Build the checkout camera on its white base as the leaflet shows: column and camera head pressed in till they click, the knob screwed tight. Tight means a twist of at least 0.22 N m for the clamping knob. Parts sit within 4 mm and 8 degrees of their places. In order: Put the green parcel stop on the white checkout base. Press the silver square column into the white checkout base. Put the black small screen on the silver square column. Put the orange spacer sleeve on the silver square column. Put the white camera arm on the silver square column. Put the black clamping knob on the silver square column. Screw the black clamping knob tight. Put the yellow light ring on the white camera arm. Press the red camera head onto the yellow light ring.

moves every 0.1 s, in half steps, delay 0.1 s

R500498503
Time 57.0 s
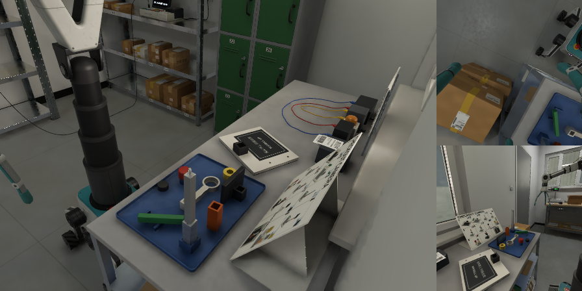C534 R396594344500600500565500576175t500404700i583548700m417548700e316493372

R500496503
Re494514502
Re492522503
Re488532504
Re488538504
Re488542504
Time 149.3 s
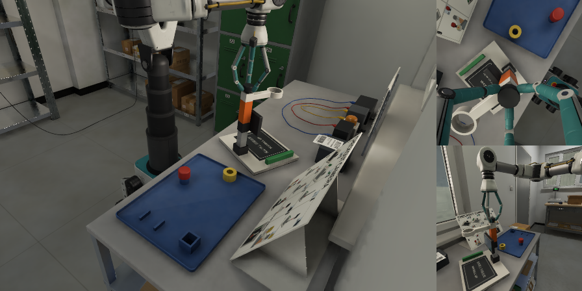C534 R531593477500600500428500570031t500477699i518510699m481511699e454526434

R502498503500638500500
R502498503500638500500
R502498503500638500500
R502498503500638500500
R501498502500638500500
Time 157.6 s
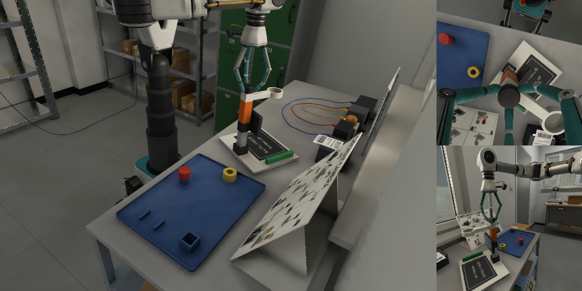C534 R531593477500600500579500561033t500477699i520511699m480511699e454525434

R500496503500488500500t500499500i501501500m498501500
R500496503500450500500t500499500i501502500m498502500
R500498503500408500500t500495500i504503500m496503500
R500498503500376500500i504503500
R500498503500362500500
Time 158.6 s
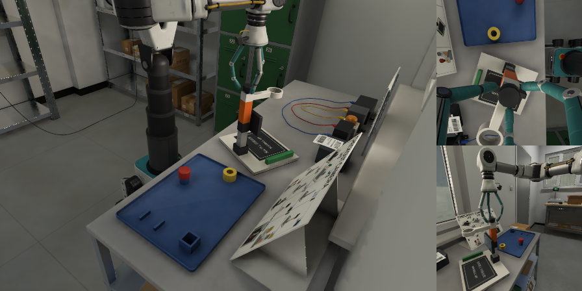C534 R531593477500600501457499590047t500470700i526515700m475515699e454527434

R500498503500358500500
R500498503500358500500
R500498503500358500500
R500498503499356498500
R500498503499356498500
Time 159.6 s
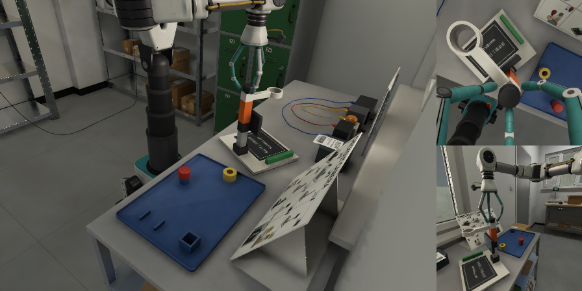C534 R531593477500600500443500418047t500470700i526515700m475515699e454527434

R500496503500358500500
R500498503500358500500
R500500503500358500500
R500498503500356500500
R500498503500356500500
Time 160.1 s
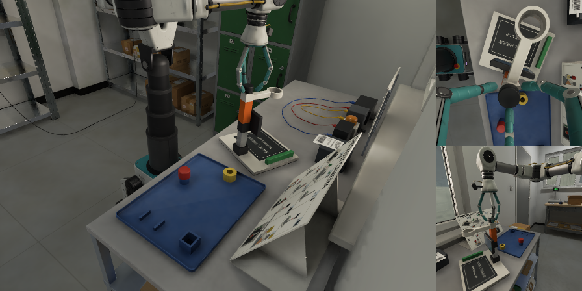C534 R531593477500600500542500409047t500470700i526515700m475515699e454527434

R500498503500358500500
R500498503500366500500t500503500i497498500m502499500
R498498504500406500500t500505500i496497500m504498500
Rt500505500i496497500
Rt500505500i495498500m504498500
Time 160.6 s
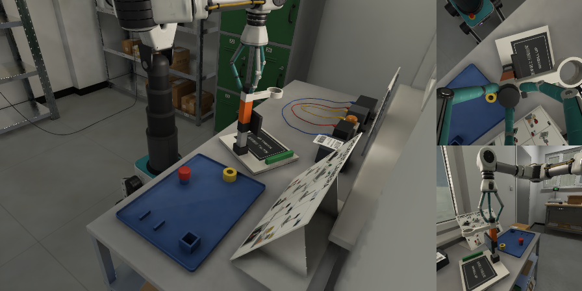C534 R531593477500600500597500477039t500474700i523513700m477513699e454528434

R500498503500506500500t500505500i495498500m504498500e496494498
R500498503500548500500t500501500i499500500m500499500
R501498502500594500500t500505498i493496497m507496498
R502498503500626500500t500511497i486492495m513492496
R502498503500638500500t500514495i482490493m517490494
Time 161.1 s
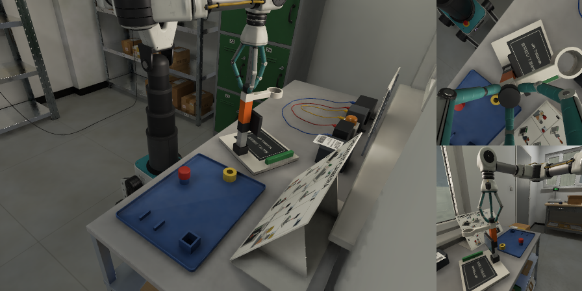C534 R531593477500600500581500441033t500478699i520510699m480512699e454527434

R501496504498642501500i482492494
R500496503497642500500t500513496
R500496503499642498500m515489495
R500496503499642498500
R500496503500644500500e496496498
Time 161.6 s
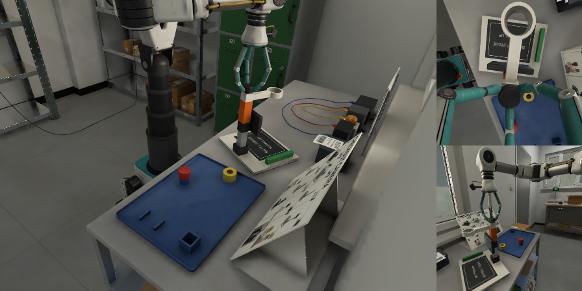C534 R531593477500600500501500400032t500479699i519511699m480512699e454527434

R500496503500644500500
R500496503500642500500
R500496503500642500500
R500496503500642500500
R498496504500644500500
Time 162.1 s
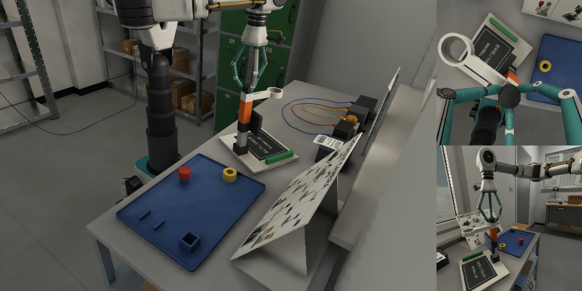C534 R531593477500600500409500458032t500479699i519511699m480512699e454527434

R498496504500644500500
R498496504500642500500
R499496506500642500500
R499496506500642500500e496496498
R501496504498642501500
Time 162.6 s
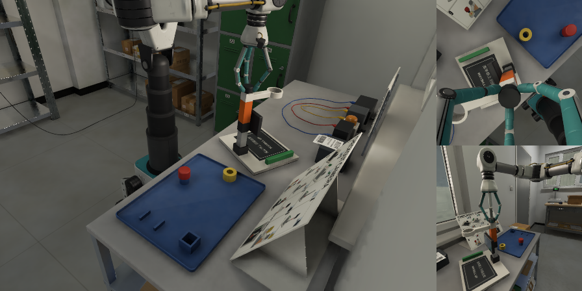C534 R531593477500600501412500548031t500478699i520511699m481512699e454527434

R501496504498642501500
R501496504500644500500
R501496504500644500500
R501496504500644500500t500512497i481493494m515489494
R501496504500642500500
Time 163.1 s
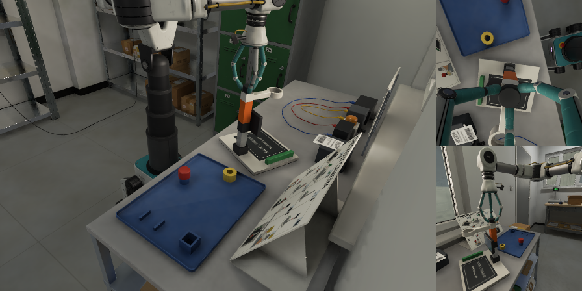C534 R531593477500600501508499600031t500478699i520510699m481512699e454526434

R501496504500642500500e496496498
R501496504500634500500
R501496504500596500500
R501494504500552500500
hold
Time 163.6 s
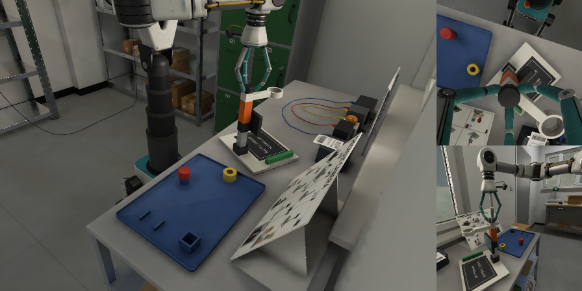C534 R531593477500600500577500564032t500478699i519510699m480511699e454526434

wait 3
Rt500507498i491497497m508495497
R500496503500498500500t500501500i500500501m500500501
R500496503500496500500t500499500i501500500m499500500
R500496503500488500500t500499500i501501500m499501500
R500498503500452500500t500498499i501501499m499501499
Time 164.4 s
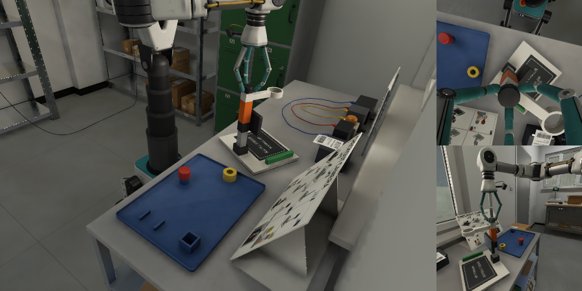C534 R531593477500600500579499561035t500476699i521511700m479512700e453525434

R500498503500408500500t500498500i502501500m498501500
R500498503500376500500t500495500i504503500m496502500
R500498503499364498500
R500498503499360498500i503502500m498502500
R500500503497358500500
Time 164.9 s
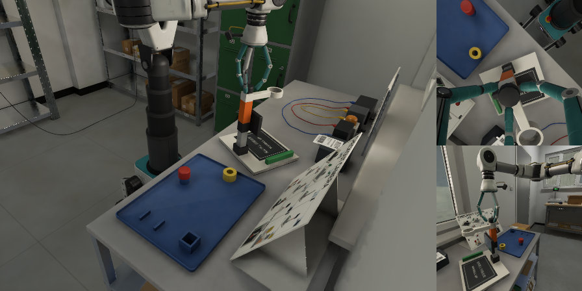C534 R531593477500600501528499596045t500471699i525514699m475514699e454526434

R500498503498358501500e500500500
R501498504498358501500
R500498503500358500500
R500498503500358500500
R500498503500360500500
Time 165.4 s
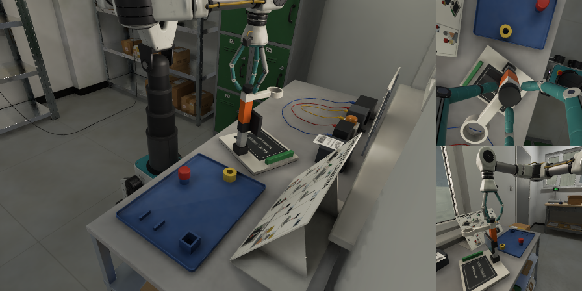C534 R531593477500600500432499573047t500470699i526515699m475515699e454526434

R500498503500360500500
R500498503500358500500e496500498
R500498503500358500500
R500498503500358500500
R500498503500358500500
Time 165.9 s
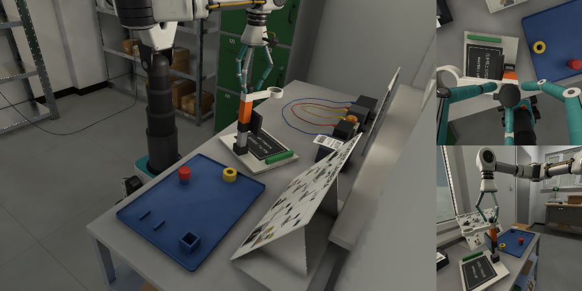C534 R531593477499600500402499479047t500470699i526515699m475515699e454526434

R500498503500358500500
R500498503500358500500
R500498503500360500500
R500498503500360500500
R498498504500358500500e492496496
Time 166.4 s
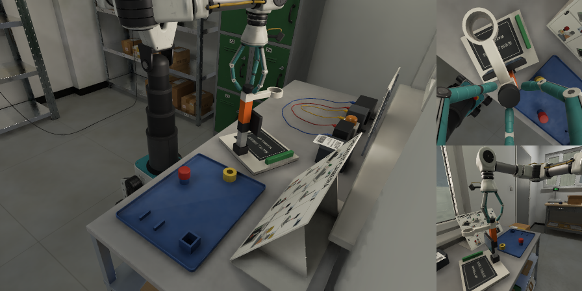C534 R531593477499600500468499405047t500470699i526515699m475515699e454527434

R498498504500358500500
R500496503500358500500
R501498504500358500500
R501498504500358500500
R500498503500360500500
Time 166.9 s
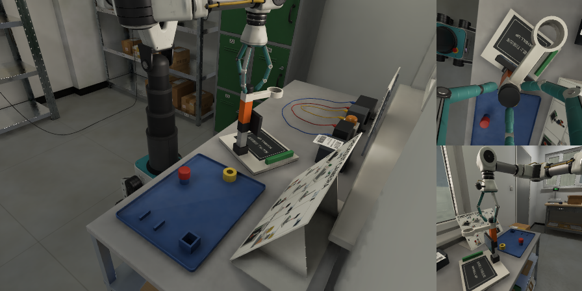C534 R531593477500600499566499424047t500470699i526515699m475515699e454526434

R500498503500360500500
R500498503500366500500t500502500i498499500m502499500
R500498503500406500500t500504500i496498500m504498500
Rt500504500i496498500m504498500
Rt500504500i496498500m504498500
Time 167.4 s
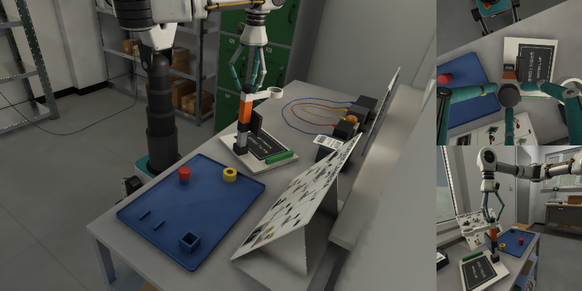C534 R531593477501600500599499511042t500472699i524514699m477514699e453527434

R501498504498506501500t500504500i496498500m503498500
R501498504498548501500t500504500i496498500m503498500
R501498504500592500500t500501500i499499500m501499500
R500498503500626500500t500507498i490495497m510493497e496498498
R500498503500638500500t500515495i481491493m519488493
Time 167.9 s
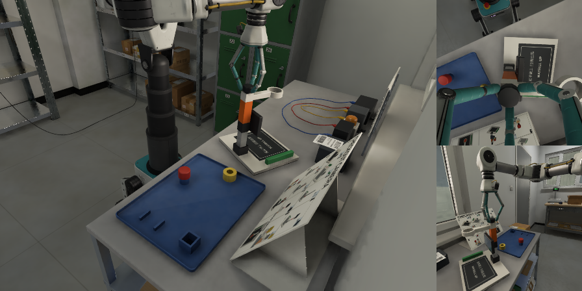C534 R531593477500600500600500495035t500476700i520511700m480513700e454527434

R500498503500642500500t500519494i476488491m523485491
R501496504500642500500i476488491
R500496503500642500500
R500496503500642500500m522484490
R500496503500642500500
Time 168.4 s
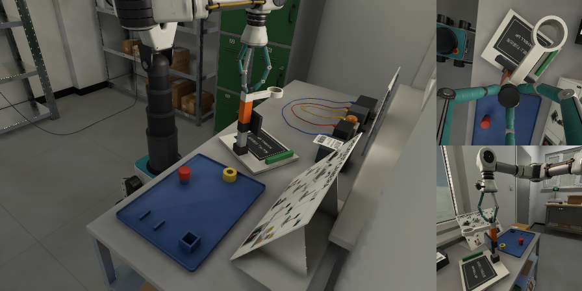C534 R531593477500600500548500412031t500478699i519510699m481512699e454527434

R500496503500642500500e496496498
R501496504500642500500
R501496504500642500500
R501496504500642500500
R501496504500642500500
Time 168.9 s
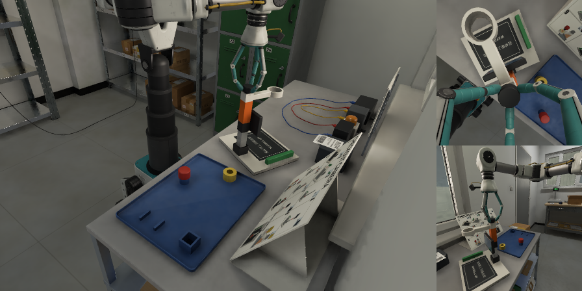C534 R531593477500600500449500414031t500478699i519510699m481512699e454527434

R501496504498642501500
R501496504498636501500
R501496504498596501500
R500496503499552498500
Ri476489491m521483491
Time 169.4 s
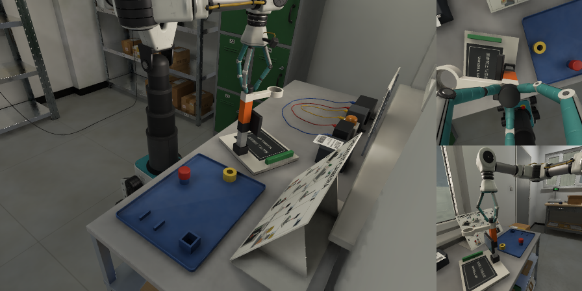C534 R531593477499600500400499494031t500478698i519511699m482512699e454527434

hold
R501496504
hold
hold
R501496504500538500500
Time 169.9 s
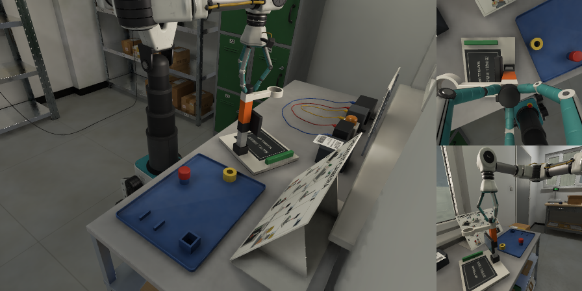C534 R531593477500600500400500502031t500478698i519511699m481512699e454527434

R501496504500574500500
R501496504500604500500e496496498
R501496504500612500500
R500496503500614500500
R500496503500608500500
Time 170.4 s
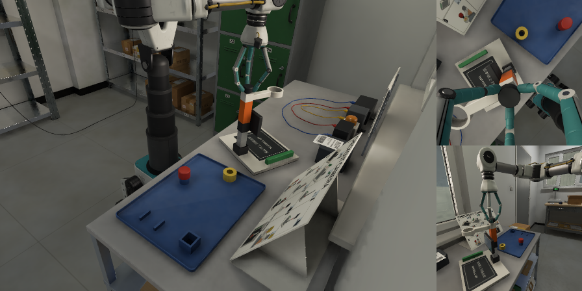C534 R531593477500600500417500556031t500478699i519511699m482512699e454526434

R500496503500578500500
R501496504500542500500
Ri475490491m520482491
hold
R500496503500502500500
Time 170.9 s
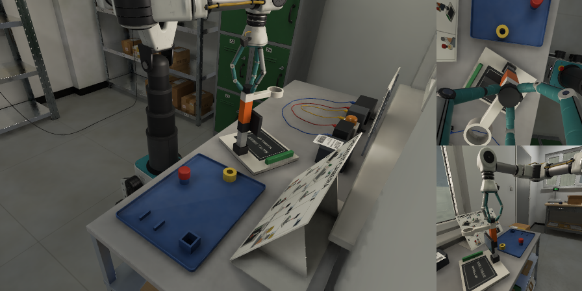C534 R531593477500600501447500585031t500478699i520510699m482512699e454526434

Ri474491491m519481491
R500496503500522500500
R500496503500558500500
R501496504500590500500
R501496504500610500500
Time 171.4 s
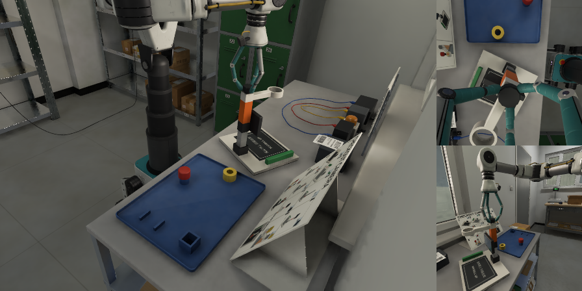C534 R531593477500600501463499593031t500478699i520510699m482512699e454526434

R500496503500594500500i473494491m518479491
R500496503500560500500
R500496503500528500500i472495491m517478491
hold
Ri471495491m516477491
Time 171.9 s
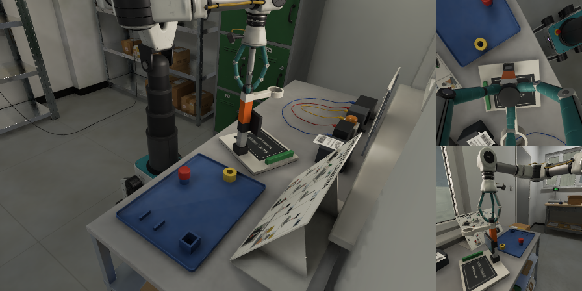C534 R531593477500600501512499599031t500478699i521509699m483513699e453527434

hold
Ri471496491m516476491
hold
R498494504i470497490m515476491
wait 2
R501494504498526501500i470497490m515475491
R501494504498548501500e496494498
R501494504500546500500
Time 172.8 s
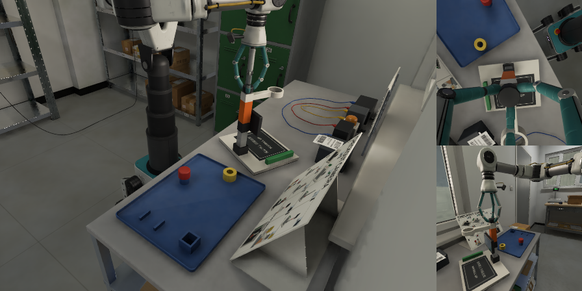C534 R531593477500600501518499598031t500478699i520510699m482512699e454526434

hold
R498494504500512500500i469500490m514473491
hold
Rt501517495i468501490m513472490
hold
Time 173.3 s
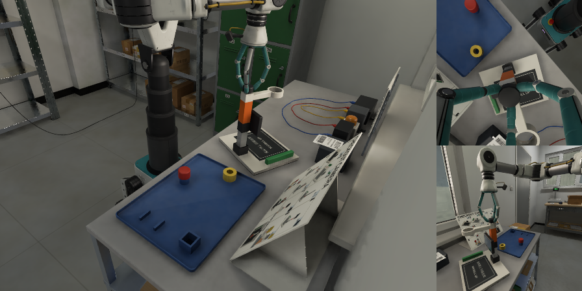C534 R531593477500600501532499595031t500477699i520508699m483514699e454526434

Rt500509498i486498496m510488496
Rt500499500i501500500m501500500
Ri502501500m499500500
Rt500499500i501502500
Rt500499500i501502500m498500500
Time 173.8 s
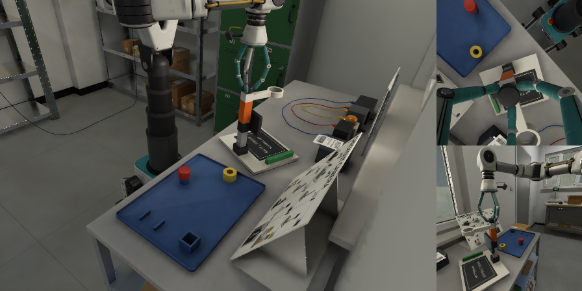C534 R531593477500600500534500594036t500475699i522508699m482515700e454526434

Rt500498500i501502500m498501500
Rt500494500i504505500m494502500
Rt500495500m494500500
Rt500498500i502504500
Rm498499500
hold
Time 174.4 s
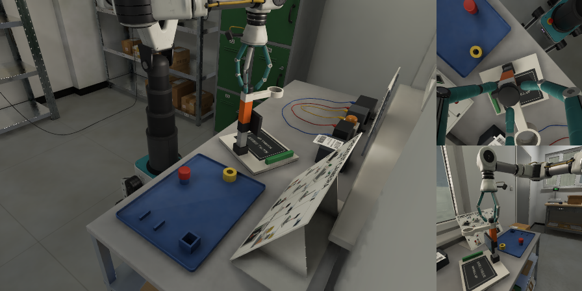C534 R531593477500600500534500594048t500469699i526515699m474516700e454526434

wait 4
R500500503
hold
hold
hold
R500468503500502500500t500497500i503502500m497501500
R499436498t500494500i505503500m495503500
R492412479499504498500
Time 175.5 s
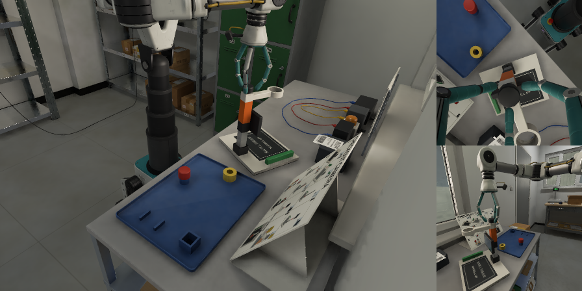C534 R531593477500600501534500594049t500469699i527515699m473516700e454525434

R484418455499506498500
R475462424500508500500
R466516403500508500500m499500500
R464566397498508501500
R468590402498508501500
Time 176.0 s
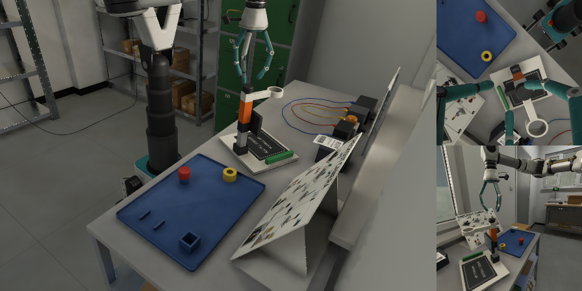C534 R528581466501600501538499592059t500464699i531518699m469518700e446521431

R471606417498506501500
R478616429500506500500
R480626443500506500500e460552490
R483632453499508498500
R487634465497508500500
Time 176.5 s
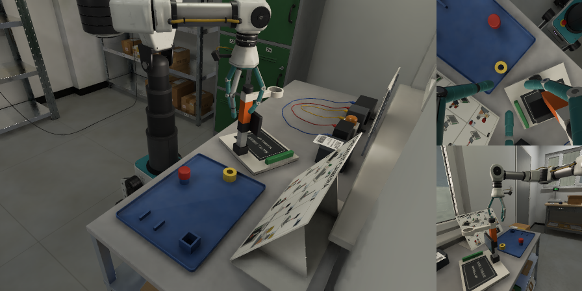C534 R522604448500600501543499590059t500464699i531518699m469518700e435531427

R489634475497508500500
R494626485498508501500
R496614491499508498500
R496598495499508498500
R497582500499506498500
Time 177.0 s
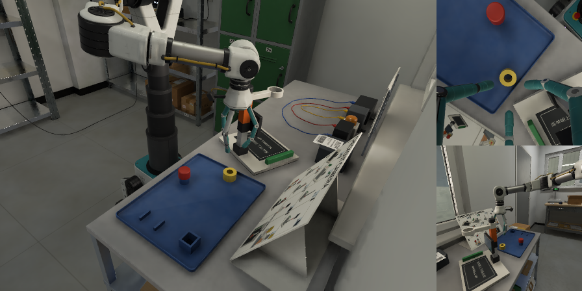C534 R520632442500600500548500588059t500464699i531518699m469518700e434543428

R498552501499504498500
hold
R500506503
hold
hold
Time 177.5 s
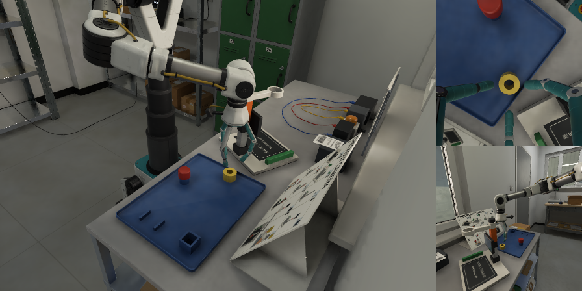C534 R519643441500600500551500586059t500464699i531518699m469518700e434548429

hold
R501520502
R501544502
R501562502501500502500
R500562503
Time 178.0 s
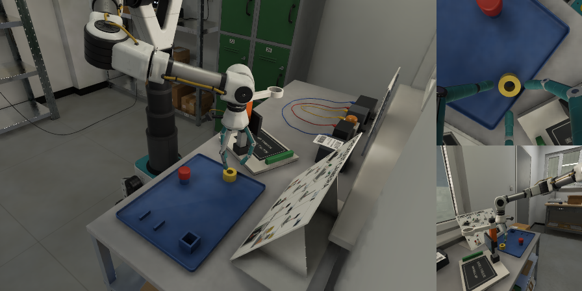C534 R520648441500600500551500586059t500464699i531518699m469518700e434550429

R500552503
R500542503
R500526503
hold
hold
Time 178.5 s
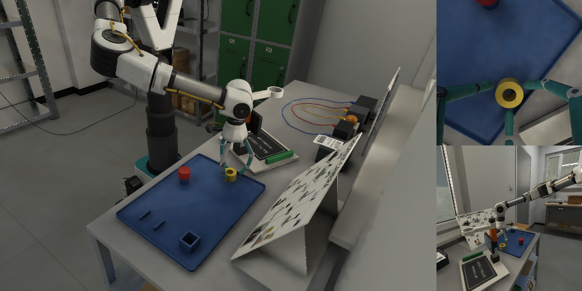C534 R520658441500600501551500586059t500464699i531518699m469518700e436555431

Rt500502500i498499500m503499500
R500498503t500504500i496498500m505497500
Rt500504500i496498500
Rt500504500i496498500m505497500
Rt500504500i496498500m505497500
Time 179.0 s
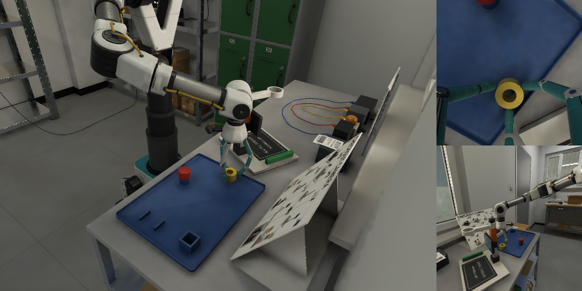C534 R520658441500600500551500586050t500468699i527516699m473515700e436556431

Rt500504500i496498500m505497500
Rt500504500i496498500m505497500
Rt500501500i497498499m503498499
Rt500505499i492495498m508495497
Rt500509497i487493496m513493495
Rm513493496
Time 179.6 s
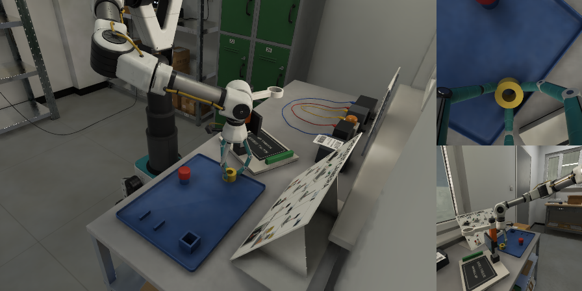C534 R520658441500600500551500586043t500471699i524514699m477513699e436556431

Rt500509498
hold
hold
R500476503
R500452503e494472492
